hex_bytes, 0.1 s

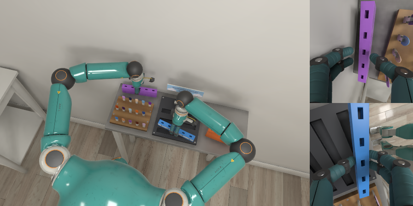R 130 1122 439, -5 98 -19, -48 -20 -86, 20, tips 0 -19 145, 12 18 146, -12 18 146. L -58 1110 681, 5 97 24, -16 25 -95, 30, tips 0 24 146, 12 -23 147, -12 -23 147. Base. Camera 1198, 2 89 46, 100 -2 0

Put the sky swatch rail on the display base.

7FD7EB8557DA810705F4D800800800800800800800800800800800800800800800C38800800800800800800800800800800800800
